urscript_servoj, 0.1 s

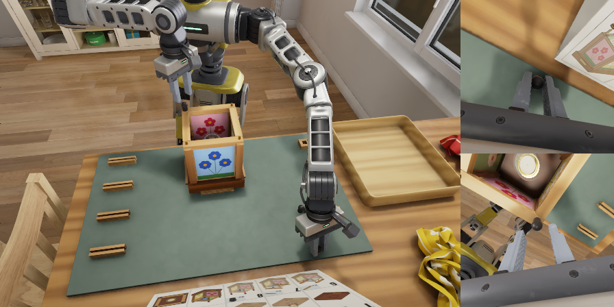R joints 113 6 -89 90 -68 93 19, 368 52 278, 0 0 -100, 91 -41 0, 34. L joints 85 39 -114 35 -81 54 35, 622 485 33, 28 20 -94, 58 -81 0, 17. Torso joints 412. Base. Camera 942 319 732, -64 -15 -75, -22 98 0
servoj([1.9678, 0.1021, -1.5473, 1.5732, -1.1797, 1.6278, 0.3367]) # right
rq_move(176) # right
servoj([1.4793, 0.6749, -1.9964, 0.6090, -1.4153, 0.9392, 0.6115]) # left
rq_move(215) # left
set_torso([0.412])
set_base([0.000, 0.000, 0.0000])

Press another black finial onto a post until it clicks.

servoj([1.9719, 0.1138, -1.5433, 1.5808, -1.1756, 1.6333, 0.3346]) # right
servoj([1.4923, 0.6822, -1.9987, 0.6239, -1.4197, 0.9474, 0.6175]) # left
rq_move(253) # left
set_base([0.000, 0.000, 0.0004])
